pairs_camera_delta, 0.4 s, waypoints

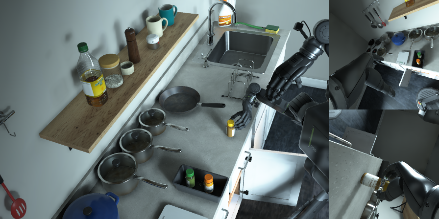R 382 79 1934, -80 59 12, 34 59 -73, 56, tips 15 12 124, 21 82 125, 4 83 125, -12 83 121, -28 83 109. L 393 -65 1165, 10 75 65, 94 -29 19, 96, tips 15 12 123, 21 -106 124, 4 -106 125, -13 -107 122, -28 -104 102. Camera 1439, -10 -75 -65

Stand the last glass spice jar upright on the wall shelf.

R: position x=-17 y=+24 z=+12 rotation rx=+0.1 ry=+0.1 rz=+0.0 grip=-3 thumb thumb_x=+0 thumb_y=+1 thumb_z=+0 index index_x=+0 index_y=-1 index_z=+0 middle middle_x=+0 middle_y=-2 middle_z=+0 ring ring_x=+0 ring_y=-2 ring_z=+0 little little_x=+0 little_y=+0 little_z=+0 | L: position x=+0 y=+0 z=+0 rotation rx=+0.1 ry=+0.0 rz=+0.0
